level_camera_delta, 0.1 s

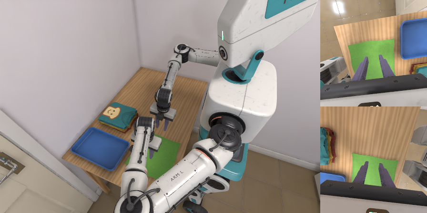R 0 761 538, -5 100 3, 91 6 -40, 38. L -75 749 364, -5 100 2, -91 -6 40, 39. Base. Camera 1662, -1 74 68, 100 1 0

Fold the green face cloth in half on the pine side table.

R523523478499500497500 L523529479499500497500 B500500500
